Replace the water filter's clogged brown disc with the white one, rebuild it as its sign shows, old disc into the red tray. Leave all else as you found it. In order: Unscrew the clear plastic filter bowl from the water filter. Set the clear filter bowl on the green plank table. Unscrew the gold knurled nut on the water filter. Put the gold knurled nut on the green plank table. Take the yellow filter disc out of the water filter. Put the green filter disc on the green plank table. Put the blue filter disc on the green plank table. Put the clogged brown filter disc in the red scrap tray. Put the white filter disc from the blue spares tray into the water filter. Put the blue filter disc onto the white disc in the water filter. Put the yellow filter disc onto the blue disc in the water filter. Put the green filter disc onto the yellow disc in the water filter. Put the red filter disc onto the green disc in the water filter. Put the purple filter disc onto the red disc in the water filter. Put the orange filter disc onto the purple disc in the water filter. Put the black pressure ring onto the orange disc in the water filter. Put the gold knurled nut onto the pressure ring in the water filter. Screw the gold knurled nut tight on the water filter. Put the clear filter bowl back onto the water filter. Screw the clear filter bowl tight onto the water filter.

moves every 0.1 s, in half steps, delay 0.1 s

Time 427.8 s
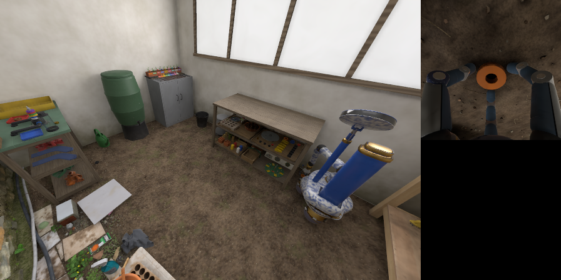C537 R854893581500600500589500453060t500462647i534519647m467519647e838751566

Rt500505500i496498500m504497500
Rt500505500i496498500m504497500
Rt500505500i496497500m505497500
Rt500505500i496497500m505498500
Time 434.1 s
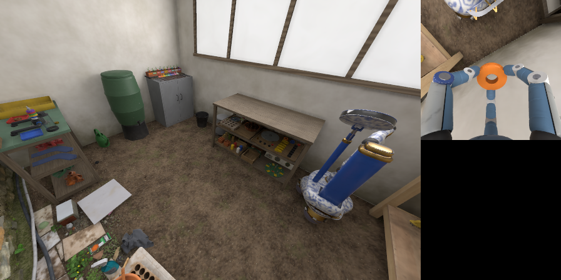C537 R918716527500600500521500598046t500470646i528517646m474515646e849669488

B489500500
B481500500
B474500500
B467500501
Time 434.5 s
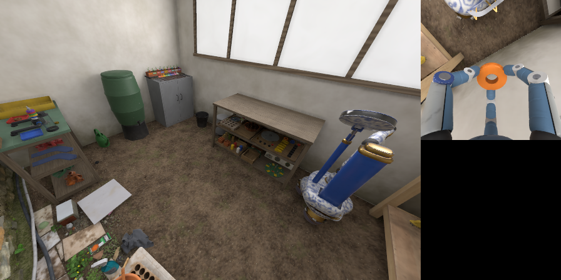C537 R914716523500600500521500598046t500470646i528517646m474515646e844669482

B460500501
B453500501
B448500500
B443500501
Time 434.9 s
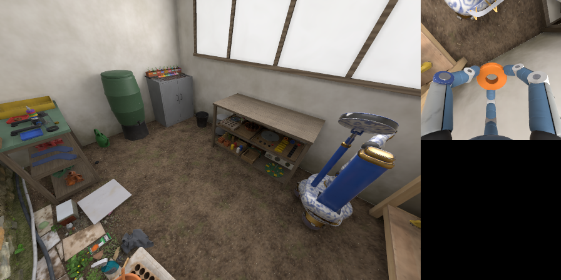C537 R902716510500600500521500598046t500470646i528517646m474515646e831669468

B439501501
B435501501
B432500501
B430500501
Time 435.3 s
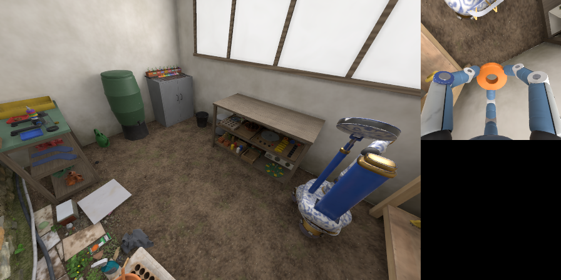C537 R883716490500600500521500598046t500470646i528517646m474515646e812669447

B429500501
B428500501
B429500501
B430500501
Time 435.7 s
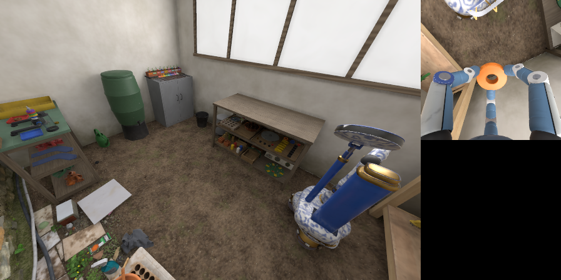C537 R863716467500600500520500598046t500470646i528517646m474515646e791669424

B433500501
B436500501
B440501501
B444501500
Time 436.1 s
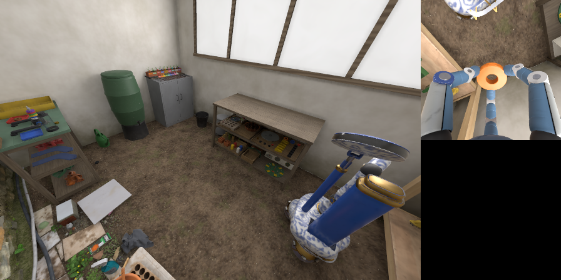C537 R841716443501600500520500598046t500470646i528517646m474515646e772669403

B450500500
B455500501
B462500501
B469500500
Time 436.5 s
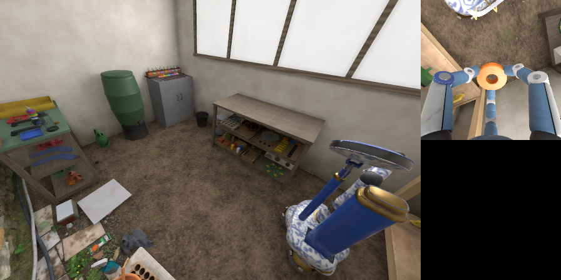C537 R829716430501600500520500598046t500470646i528517646m474515646e759669388

B477500500
B484500500
B491500500
B497500502
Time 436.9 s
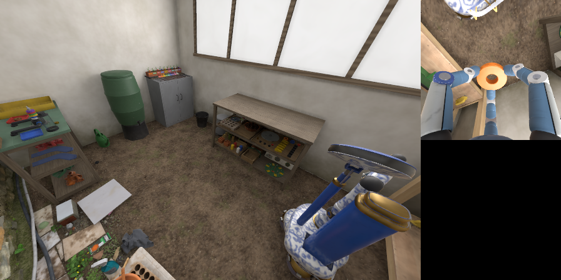C537 R823716423501600500520500598046t500470646i528517646m474515646e754669382

B500501507
Rm525484487 B501503513
B501504520
B501505527
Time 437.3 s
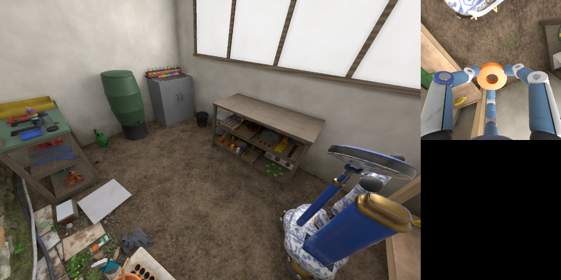C537 R821716426500600500517500599046t500470646i528517646m474515646e753669384

B500506534
B500508540
B501509546
B502510552
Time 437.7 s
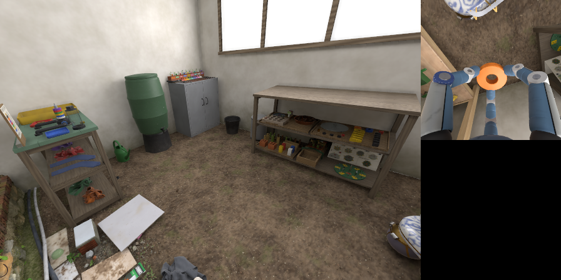C528 R903632428501600500511500599046t500470646i528517646m473515646e838586382

B501511557
B501512562
B501513567
B501513571
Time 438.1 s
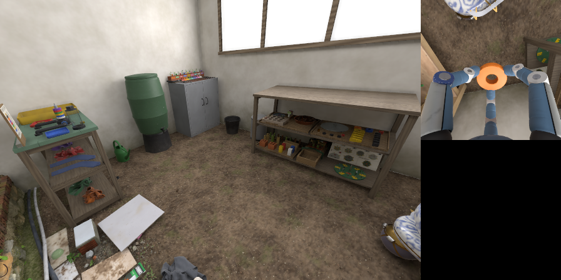C528 R887632444501600500493500600046t500470646i528517646m473515646e830586388

B501514575
B501515577
B501515580
B501515582
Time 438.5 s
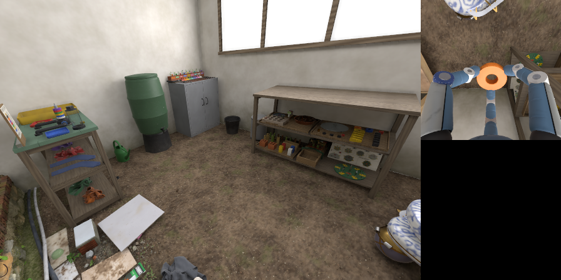C528 R861632461501600500470500595046t500470646i528517646m473515646e818586392

B501516583
B502516584
B502516585
B501516584
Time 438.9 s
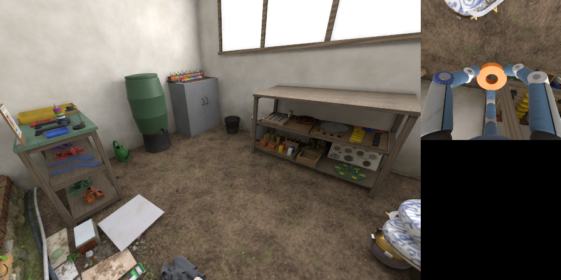C528 R829632472501600500447500585046t500470646i528517646m473515646e805586395

B501516582
B501516581
B501515580
B501514577
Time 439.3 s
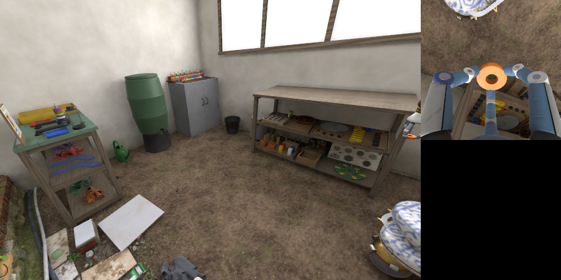C528 R796632474501600500427500569046t500470646i528517646m473515646e792586394

B501514572
B501513569
B501512565
B501511560
